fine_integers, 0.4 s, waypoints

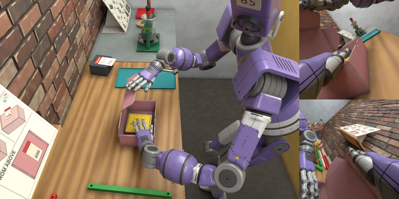R 488 -31 976, 46 41 -79, 37 72 59, 33, tips 55 104 74, 29 148 91, 4 155 100, -18 143 100. L 459 107 797, 12 -39 -91, -27 87 -41, 29, tips 56 -104 74, 27 -143 97, 4 -153 102, -18 -145 97. Base. Camera 395 828 1752, 4 -73 -69, -100 -4 -1
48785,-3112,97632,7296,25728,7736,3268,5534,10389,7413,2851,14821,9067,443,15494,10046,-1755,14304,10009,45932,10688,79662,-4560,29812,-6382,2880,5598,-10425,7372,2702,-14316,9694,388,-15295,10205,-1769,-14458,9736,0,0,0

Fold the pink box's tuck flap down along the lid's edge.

47713,-4811,92435,7575,26032,7400,2651,5532,10385,7420,2558,13928,10008,438,15304,10135,-1767,14283,9932,45957,10770,78853,-4543,29764,-6350,2979,5697,-10325,7473,2708,-14325,9683,392,-15296,10202,-1805,-14441,9696,10,-3,-2
